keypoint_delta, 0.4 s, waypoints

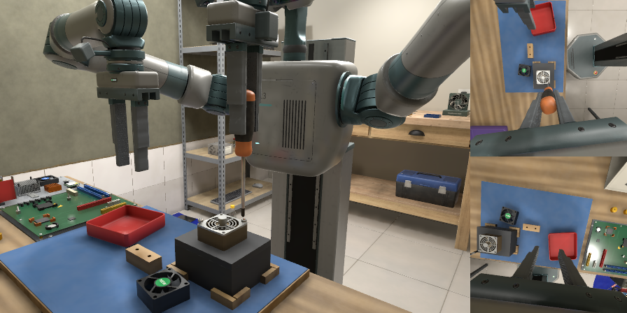R -195 156 626, 0 100 0, -77 0 64, 50. L 14 71 520, 0 100 0, 53 0 85, 29. Base. Camera 340, 0 23 97, 100 0 0

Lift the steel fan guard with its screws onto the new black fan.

R500500500 L499501499495501458506501543 B500500500
